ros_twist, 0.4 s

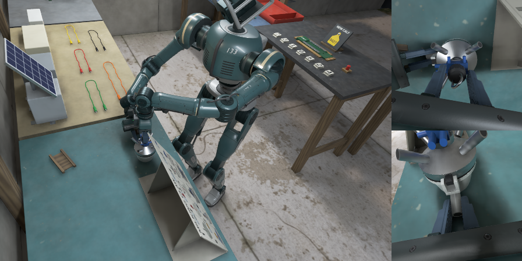R 523 -67 17, 30 79 -53, 94 -35 0, 18. L 548 0 132, 0 0 -100, 60 80 0, 38. Base. Camera 1056 637 983, -57 -43 -70, -68 72 12

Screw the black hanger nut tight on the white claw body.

right_twist: {linear: {x: 0.000, y: 0.000, z: 0.000}, angular: {x: 0.00, y: 0.00, z: 0.00}}
right_gripper: {position: 0.008}
left_twist: {linear: {x: 0.000, y: 0.000, z: 0.002}, angular: {x: 0.00, y: 0.00, z: 1.43}}
left_gripper: {position: 0.038}
cmd_vel: {linear: {x: 0.000, y: 0.000}, angular: {z: 0.000}}
